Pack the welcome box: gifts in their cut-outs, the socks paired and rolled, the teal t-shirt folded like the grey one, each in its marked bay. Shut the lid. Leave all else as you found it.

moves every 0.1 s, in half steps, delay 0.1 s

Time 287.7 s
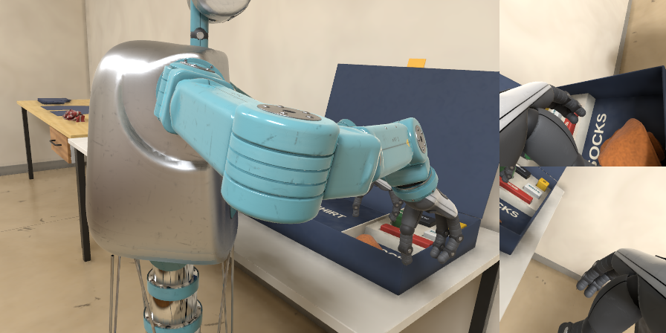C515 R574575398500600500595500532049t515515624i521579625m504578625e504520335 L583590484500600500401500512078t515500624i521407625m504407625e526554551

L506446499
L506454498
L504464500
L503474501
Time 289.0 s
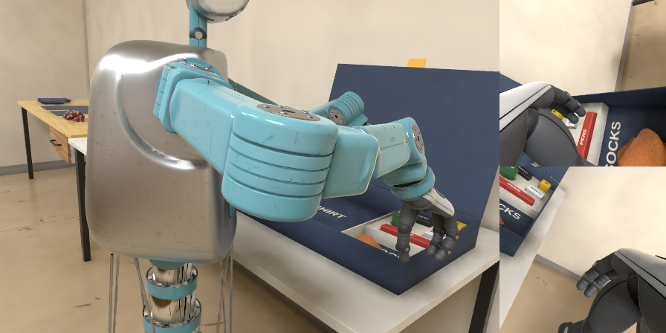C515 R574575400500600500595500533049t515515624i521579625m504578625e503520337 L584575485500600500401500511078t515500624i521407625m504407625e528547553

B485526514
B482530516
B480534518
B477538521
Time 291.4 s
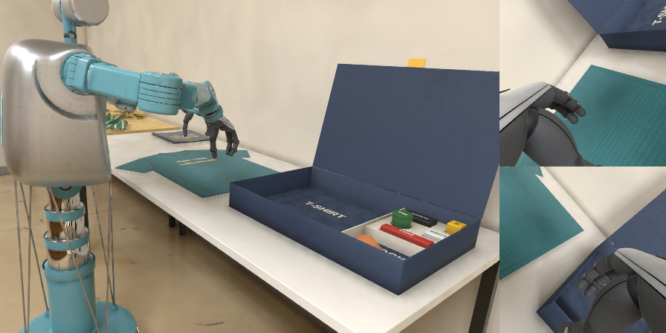C515 R477575567500600500567501574049t515515624i521579625m504578625e446520477 L445575647500600500408500462078t515500624i521407625m504407625e364547679

B478537521
B480533518
B482529516
B485525513
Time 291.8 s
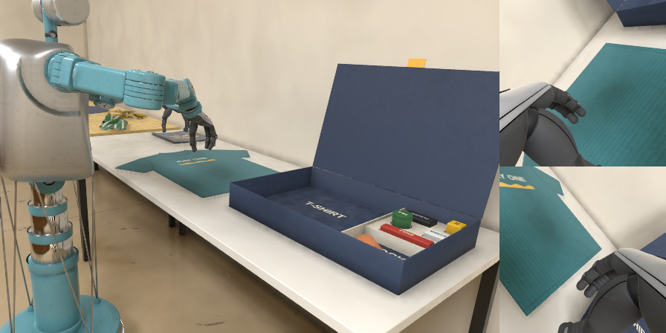C515 R458575584500600500562500578049t515515624i521579625m504578625e433520493 L421575662500600499410500456078t515500624i521407625m504407625e339547689

B488520511
B492515508
B495510505
hold
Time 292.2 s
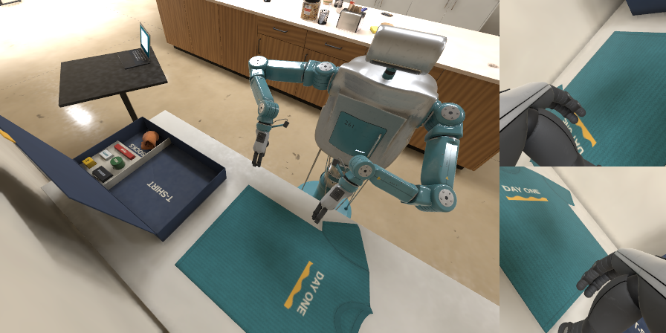C551 R510694413500600500463500407049t515515624i521579625m504578625e508639508 L567694349500600500573500568078t515500624i521407625m504407625e654666347

hold
hold
hold
hold
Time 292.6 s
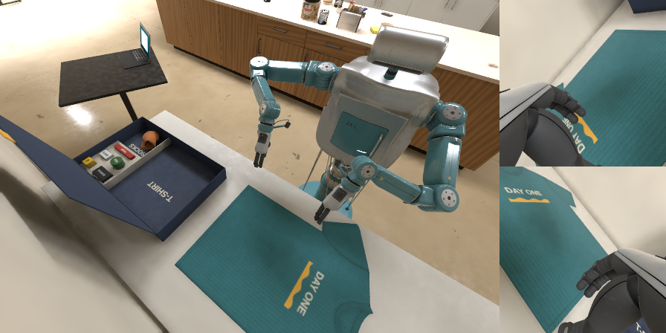C551 R511694413500600500463500407049t515515624i521579625m504578625e509639507 L569694349500600500573500568078t515500624i521407625m504407625e656666347

hold
hold
R493510493500502500500t500501500m500499500 L510510484500498500500t500497500i500503500m500501500
R486520486500506500500 L523520466t500492500i500509500m500507500
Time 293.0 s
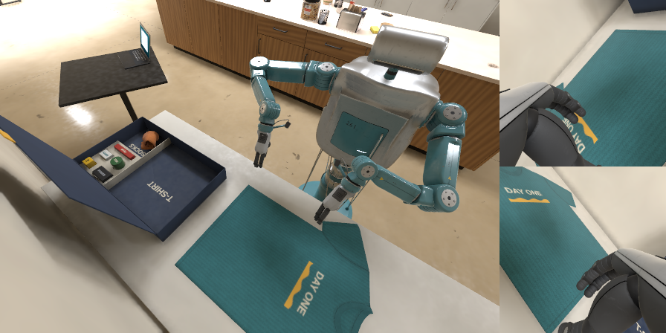C551 R511694412500600500463500407049t515515624i521579625m504578625e509639507 L569694349500600500573500568078t515500624i521407625m504407625e656666347

R477532479500508500500t500508499i500495500m500497499 L538532446500496500500t500487500i500514500m500512500
R469538472500510500500t500502500i500498500m500498500 L548538432500494500500t500487500i500514500m500512500
R465542469500512500500t500504500i500498500 L553544425500494500500t500488500i500506500m500512500
R465544471500512500500t501512498i500492499m500495499 L553544423500494500500t500497500i500505500m500505500
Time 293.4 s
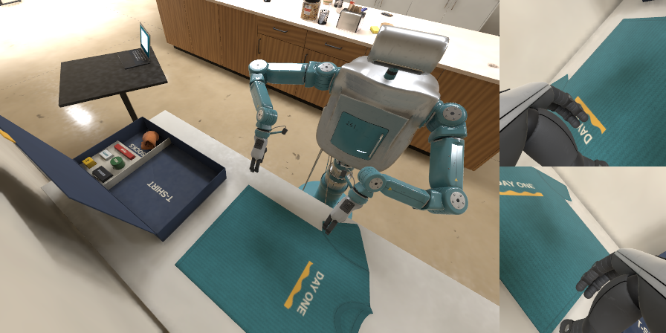C551 R507700408500600500458501409041t515520624i521576625m504576625e508642502 L576700338500600500571500570055t515488624i521420625m504417625e665668346

R467544471498512500500t500502500i500498500m500499500 L551544423500492500500t500498500i500503500m500505500
R467544471498512502500t500508499i500494500m500496500 L551544425498492500500t500498500e550498498
R465544471500512502500t499493501i500503501m500501501 L553542425498494500500m500502500
R465544469500512500500 L553544425500494500500t500499500m500501500
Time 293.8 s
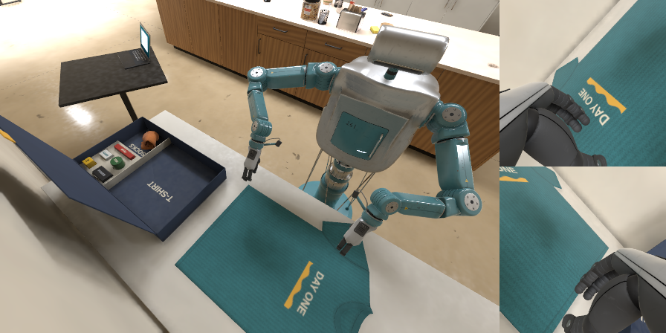C551 R499709402500600500450500413033t516525623i521572625m504574625e507647495 L587709322500600500567500574043t515483624i521425625m504425625e677669345

R465542469500512500500 L551544425500494500500t500498500i500501500m500501500
R465544471500512500500 L551544425500494500500t500493499i500504500m500503500
R467546471498510502500 L549546428500494500500t500499500i500500501m500501500
R469552470498510502500 L546552432498494500500m500499500
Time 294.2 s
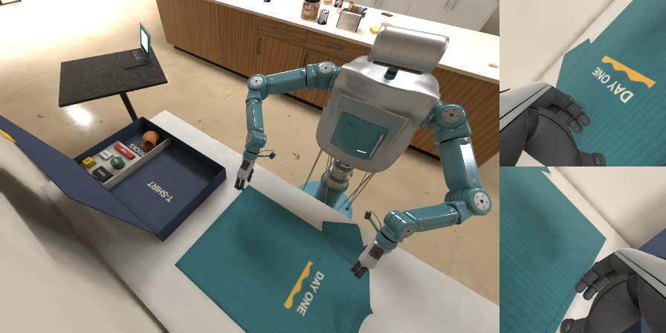C551 R492719395501600501443501418040t515519624i521574626m504574625e507652486 L599719306500600500564500577039t515480624i521426625m504426625e685669346

R472556474e508522458 L536558446498496500500
R477556479 L524558460m500499500
R483548484500502500500 L516548475
R491536491 L510534484
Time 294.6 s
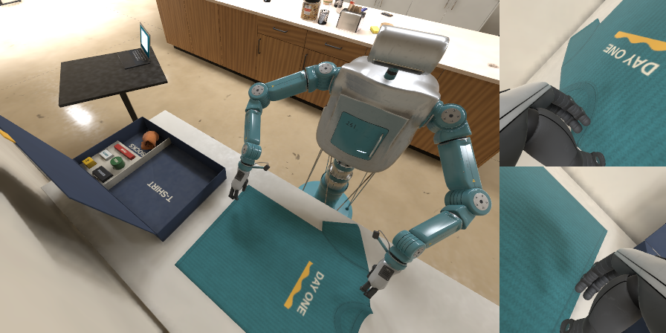C551 R486730390500600500439500421040t515519624i521574626m504574625e509657477 L607731294500600500562500578040t515480624i521425626m504425625e685671347

R495518495 L505518493
hold
L500500500
hold
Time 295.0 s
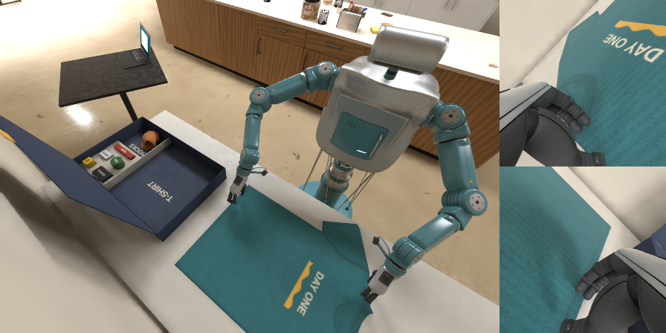C551 R484735388500600500438500421040t515519624i521574626m504574625e510659474 L608735292500600500562500578040t515480624i521425626m504425625e684672348

hold
R500504500 L498504500
R500510500 L500510500
R500516500 L500516500
R500518500 L500518500
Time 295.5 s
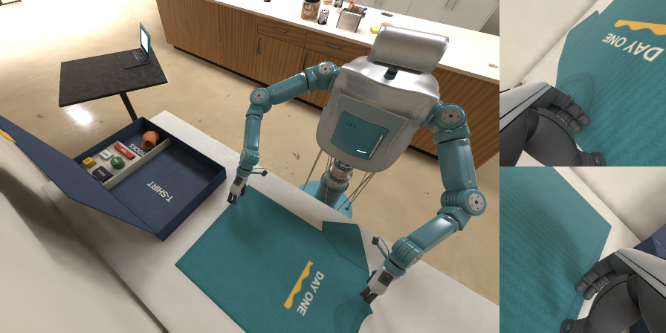C551 R484737389500600500438500421040t515519624i521574626m504574625e510660474 L608737292500600500562500578040t515480624i521425626m504425625e684673348

R500518500 L500518500
R500516500 L500516500
R500512500 L500512500
R500508500 L500508500
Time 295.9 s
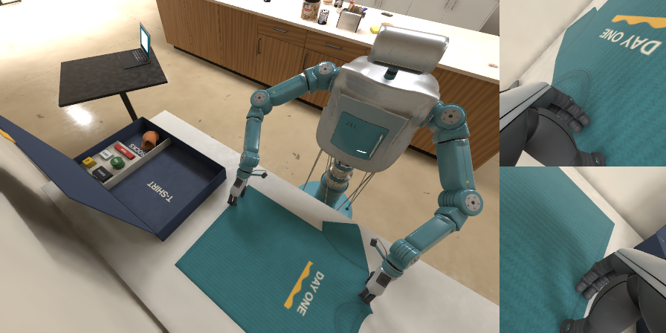C551 R484740388500600500438500421040t515519624i521574626m504574625e511662473 L608740292500600500562500579040t515480624i521425626m504425625e683674348

L500504500
Li500500499
hold
Rm500501500
Rt500503500i500497500m500498500 Lt500498500i500503500m500502500
R500504500498500502500t500505500i500495500m500495500 L500504500496498503500t500495500i500504500m500505500
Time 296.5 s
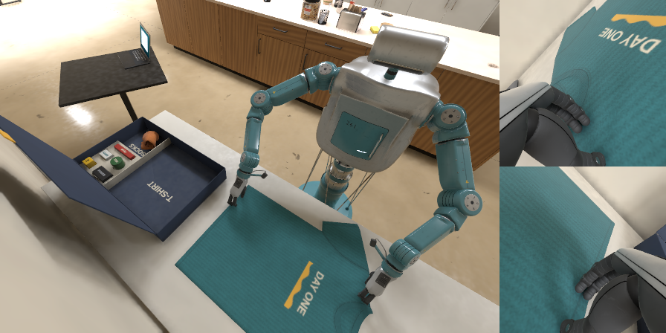C551 R484741388500600500438500421040t515519624i521574626m504574625e511662473 L608741292500600500562500578040t515480624i521425625m504426625e683674349

R500504500496500503500i500494500 L500504500495500505500
R500504500t500504500i500494500m500495500 L500504500496500503500i500504500m500505500
R495506497t500504500i500494500m500495500 L497504496t500496500i500504500m500505500
R495506495i500494500m500495500 L495504493t500496500i500504500m500505500
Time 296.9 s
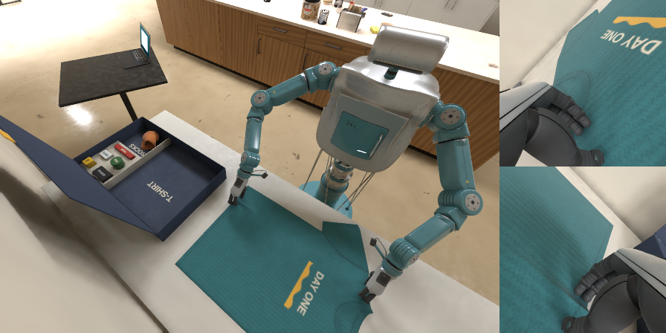C551 R484741388499600498438498421031t515523624i521568626m504569625e512663474 L608741292498600497562504579032t515477624i521429625m504431625e684675349

R493506493t500504500i500494500m500495500 L493504491i500504500m500505500e491494495
R493506493t500504500i500494500m500495500 L493504491t500496500i500504500m500505500
R493506493t500504500i500494499m500495500 L495504491t500496500i500504500m500505500
R493506493t500505500i500494499m500496500 L495504491t500496500i500504500m500505500
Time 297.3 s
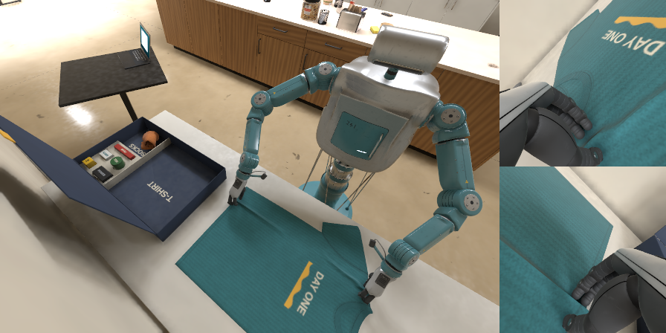C551 R483741387499600498438498421021t515526624i521561626m504562625e512663472 L607741290498600497562503579023t515474624i521434625m504437625e682674348

R493506493t500505500i500494500m500496500 L493504493t500495500i500504500m500505500
R495506493t500505500m500496500 L493504493t500495500i500504500m500505500
R495506495t500505500i500495500m500496500 L495504493t500495500i500504500m500505500
R495506495t500505500i500494500m500496501 L495504495t500495500i500504500m500505500
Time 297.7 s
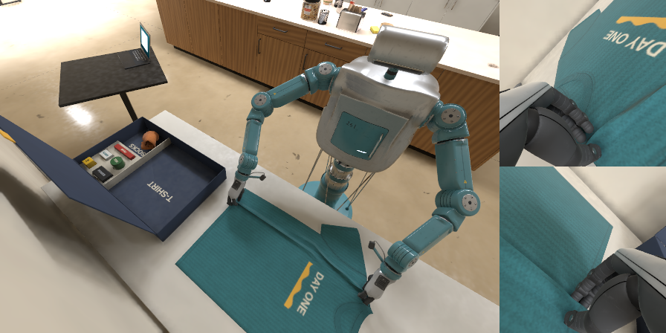C551 R482741385499600498438498421010t515530624i521554626m504557625e512663470 L606741289498600497562503579013t515469624i521439625m504443625e680674348

Rt500506500i500494499m500496500 L497504494t500495500i500504500m500505500
R498506498t500507500i500495499m500495500 Lt500495500i500504500m500505500
Rt500502500m500495500 Lt499494500i500504500m500506500
Rm500495500 Lt499494499i500505500m500506499
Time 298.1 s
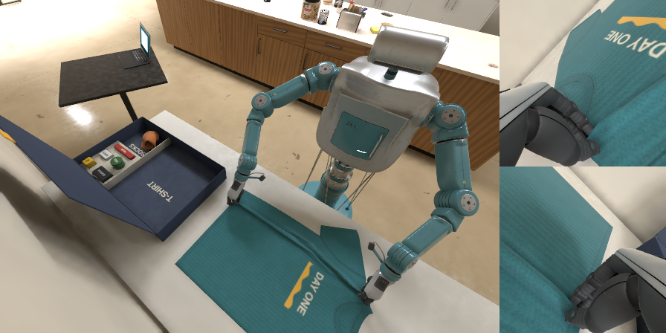C551 R481740384499600498438498421003t515533625i521550625m504552625e512663469 L605741288498600497561504579004t516465625i521444625m504448626e679674348

Rt500509498i499496499m500499499 Lt499496499i500505500
Rt502520494i498490496m500496497 Lt500497499i500506500m500502499
Rt503529489i498484493m500493496 Li500507499
Rt503531487i498481491m501491495 Lt500489497i499506498m500505498
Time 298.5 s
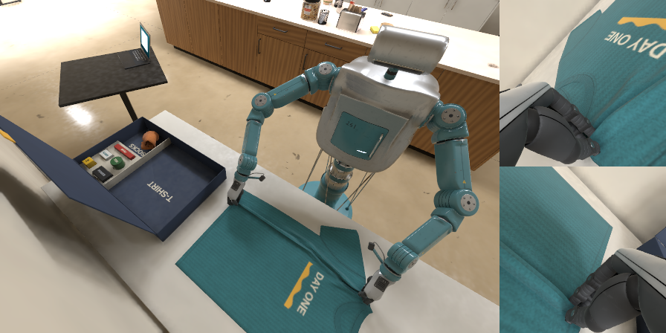C551 R481740384499600498438498421001t515534625i521549625m504550625e512663469 L605740288498600497562504579002t515465625i522447626m504450627e679674348

L500506500t501479493i498511495m501508496
Lt503470488i498516492m501511494
Lt503469487i498517492m501512494
Li500517492
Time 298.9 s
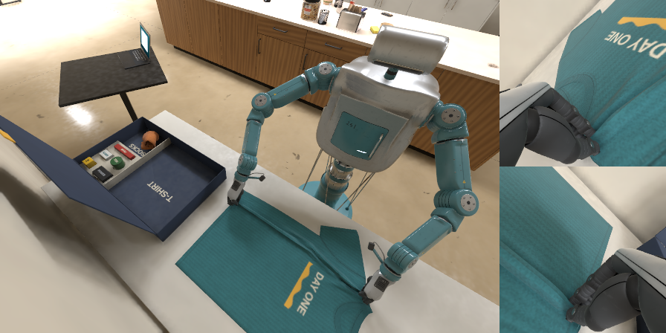C551 R481740384499600498438498421000t515535625i521548625m505550625e512663469 L605740288498600497561504579000t515464625i520449625m505450627e679674348

hold
hold
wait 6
R498496502 L502496500500500500500
R498484500500500502500 L502484498
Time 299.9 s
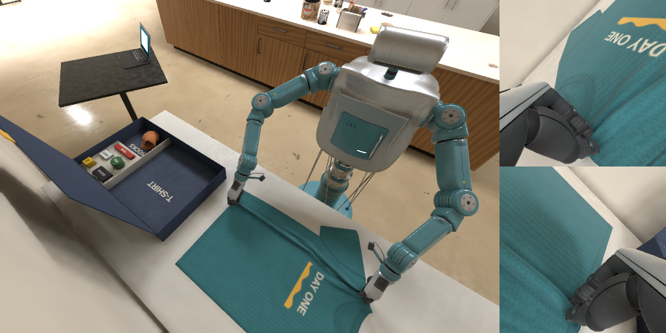C551 R481740384499600498438498421000t515535625i521548625m505550625e512663469 L605740288498600497562504579000t515464625i519449625m504450627e679674348

R498466500498500502500 L500466498m501512493
R498454500 L500454498498500502500
R498450500498500502500e488472514 L500450498i500518492
R498450498498500502500e490474512 L499450496
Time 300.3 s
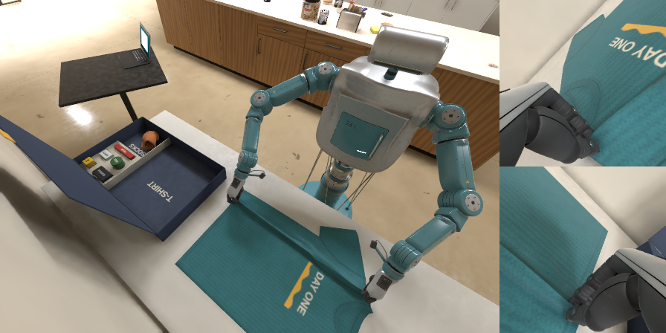C551 R481734384498600497438497421000t515535625i521548625m506550625e511660471 L605734288497600496562505579000t515464625i519449625m505450627e681672347

R496450499498500502500e490474514 L497448496498500500500
R496450499498500500500 L500450498
R498454498498498500500 L500454498
R500460498498498502500 L500460498500500502500
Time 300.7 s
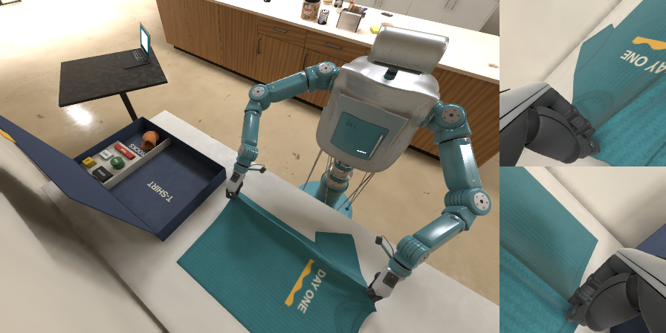C551 R480725384497600496438495422000t515535625i521548625m506550625e509655474 L604725287497600495562506579000t516464625i521449626m506450627e684668345

R500472500498500502500 L502472498
R498480500 L500480498
R498490500
L500496500
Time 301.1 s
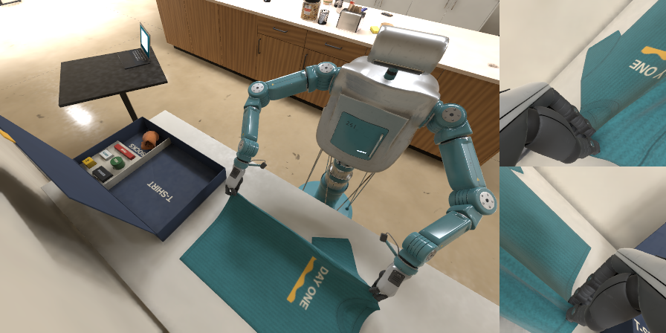C551 R480717384495600495439493421000t515535625i521548625m506550625e508652476 L605717287496600495561507579000t516464625i521449626m506450627e685666344

hold
L500500500498500500500
hold
hold
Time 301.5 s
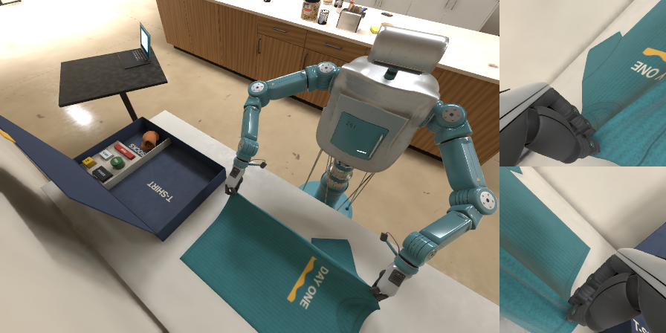C551 R480717384496600495439493421000t515535625i521548625m506550625e508652476 L604716287496600494561507579000t516464625i521449626m506450627e685666344

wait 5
R498490498498500500500 L500490498
R495478497 L497478494498500502500
R493464493496500503500 L495464491496500503500
R492456489495500505500 L492456489495500505500
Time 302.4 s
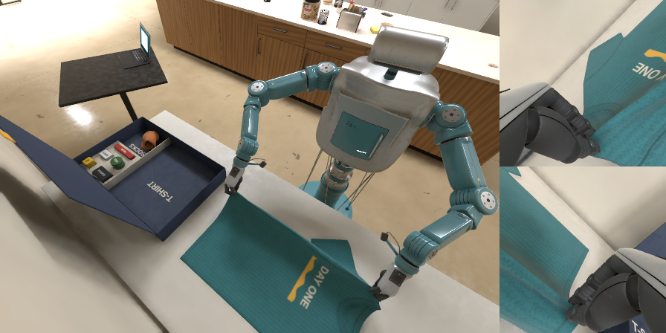C551 R480715383495600494439492421000t515535625i521548625m506550625e507652476 L604714286495600494561508579000t516464625i521449626m506450627e685665344

R490452487495500505500 L490452487495500505500
R490450489495500505500 L492452487495500505500
R490452489495500505500 L492452489494500503500
R490450489494500503500 L492450489494500503500e499478492
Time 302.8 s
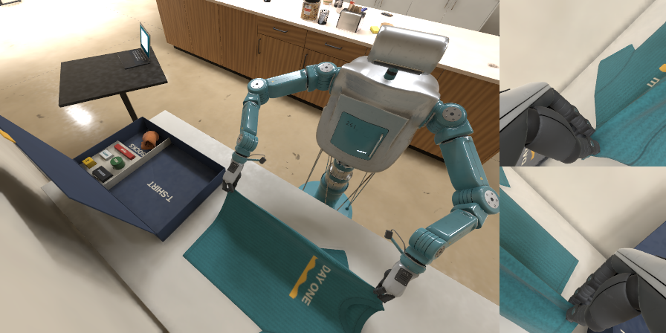C551 R478705381492599490439487422000t515535625i521548625m506550625e507649476 L602705283492599490561513578000t516464625i521449626m506450627e685663343

R490452489494500503500 L490450487495500505500e499476492
R488452490495500505500 L492452487495500505500
R488452490495500505500 L492452487495500505500
R490452489495500505500e497478496 L492450487495500505500
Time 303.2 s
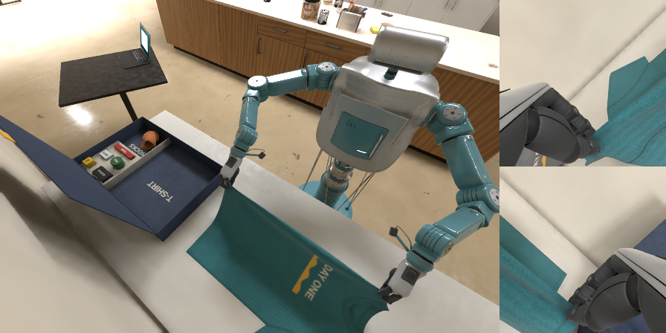C551 R476694378489598486439482422000t515535625i521548625m506550625e506645476 L600694281489598486561518577000t516464625i521449626m506450627e684658341

R490452489495500505500 L492452489494500503500
R490452489495500505500 L492452489494500503500
R492456489494500503500 L492458489495500505500
R493462491496500503500 L492462489
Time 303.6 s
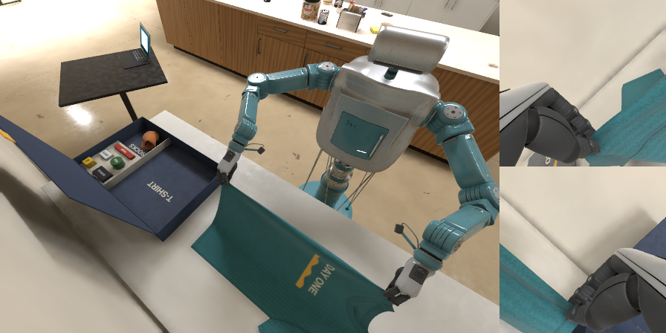C551 R473684376486597482440477423000t515535625i521548625m506550625e506642476 L598684278486597482560523577000t516464625i521449626m506450627e683655340

R495472493498500502500 L495472493496500503500
R495480495498500502500 L497480494
R498488498 L500490498
hold
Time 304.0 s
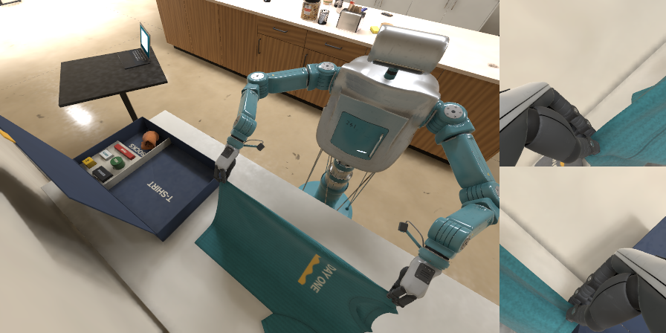C551 R472678374484597480440475424000t515535625i521548625m506550625e506640475 L597678277484597480560526576000t516464625i521449626m506450627e681653339

R500500500
hold
hold
hold
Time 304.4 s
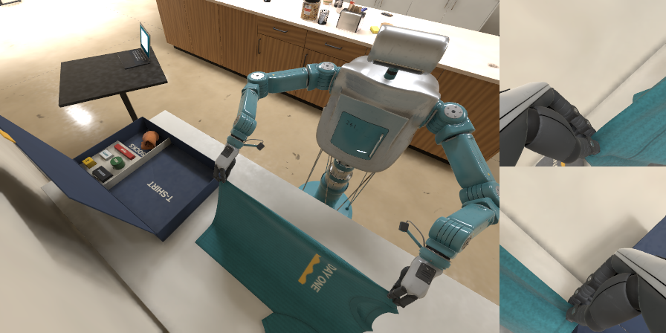C551 R472677374484597480440474424000t515535625i521548625m506550625e506640474 L597677276484597479560526576000t516464625i521449626m506450627e681653339

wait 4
R505504509498500500500 L507504507498500502500
R513510518496500503500 L513510516
R521518529496500503500 L522518527496500503500
R528524534494500503500 L528524534494500503500
